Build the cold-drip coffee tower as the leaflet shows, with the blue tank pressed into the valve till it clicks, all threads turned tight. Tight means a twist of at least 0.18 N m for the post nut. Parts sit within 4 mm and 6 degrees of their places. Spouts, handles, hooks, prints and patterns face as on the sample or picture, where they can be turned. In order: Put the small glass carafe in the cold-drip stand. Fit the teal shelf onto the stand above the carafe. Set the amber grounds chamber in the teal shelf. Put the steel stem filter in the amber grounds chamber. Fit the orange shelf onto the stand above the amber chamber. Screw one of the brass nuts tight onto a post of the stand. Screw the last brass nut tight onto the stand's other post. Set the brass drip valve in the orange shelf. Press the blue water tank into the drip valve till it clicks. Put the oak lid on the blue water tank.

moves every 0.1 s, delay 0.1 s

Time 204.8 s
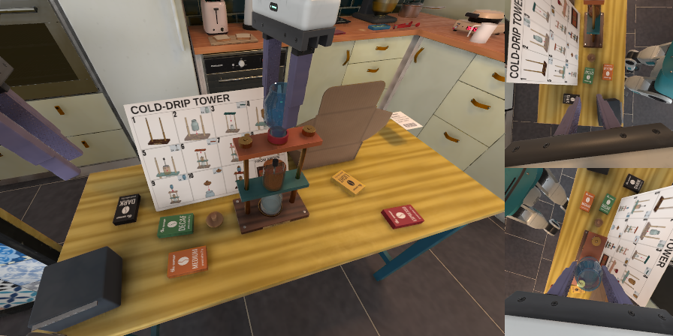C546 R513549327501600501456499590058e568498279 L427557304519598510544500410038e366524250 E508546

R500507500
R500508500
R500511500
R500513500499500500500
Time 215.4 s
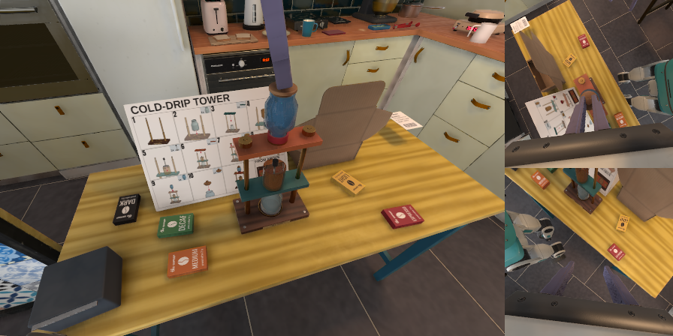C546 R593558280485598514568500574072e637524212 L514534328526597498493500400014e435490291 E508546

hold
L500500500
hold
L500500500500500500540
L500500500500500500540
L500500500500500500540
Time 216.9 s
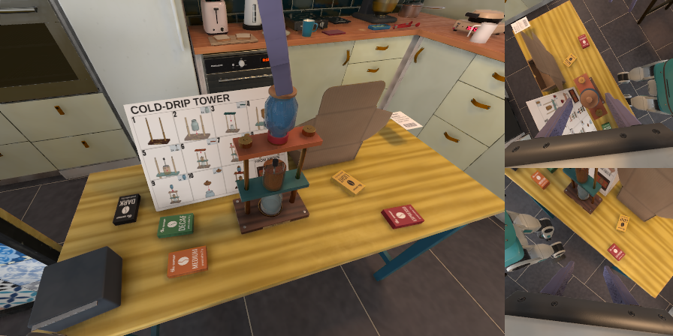C546 R593558280485598514568500574072e637524212 L513531327526597498493500400080e435489291 E508546

L473477476
L467487465
L464495460
L463498459
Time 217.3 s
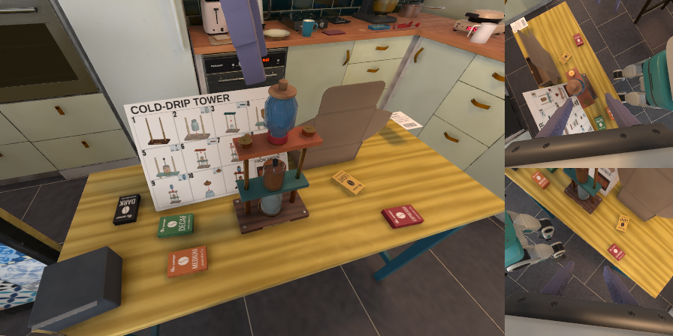C546 R593558280484598514568500574072e637524212 L501524315526597499493501400080e423485285 E508546

L464498459499500501500e459501479
L466498461e463502478
L472499467e471503482
L480499476
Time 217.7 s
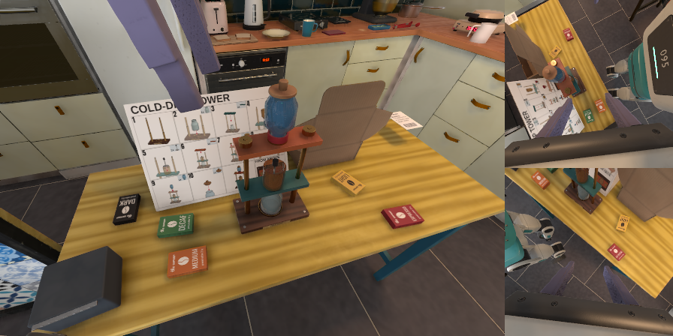C546 R593558280484598514568500574072e637524212 L485523298526597499493501400080e404485276 E508546

L488499486
L495500495
hold
hold
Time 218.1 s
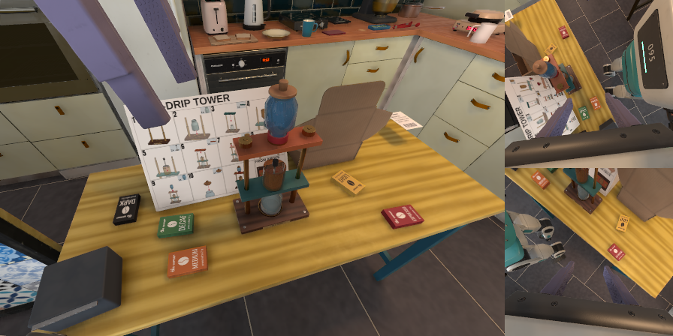C546 R593558280485598514568500574072e637524212 L481523293525597498493500400080e398486272 E508546

hold
hold
hold
hold
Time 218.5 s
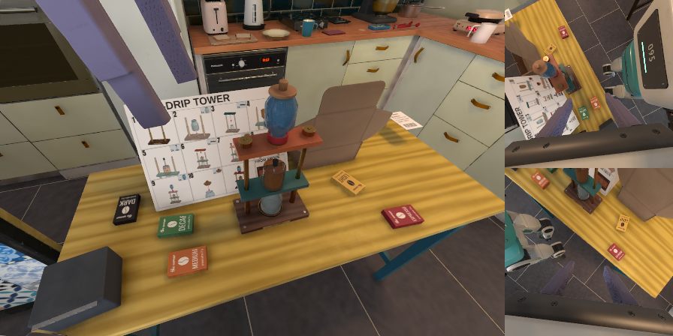C546 R593558280485598514568500574072e637524212 L481523293525597498493500400080e398486272 E508546

hold
hold
hold
hold
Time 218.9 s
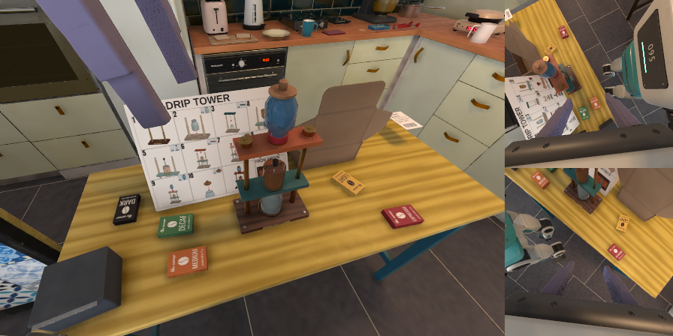C546 R593558280485598514568500574072e637524212 L481523293525597498493500400080e398486272 E508546

done
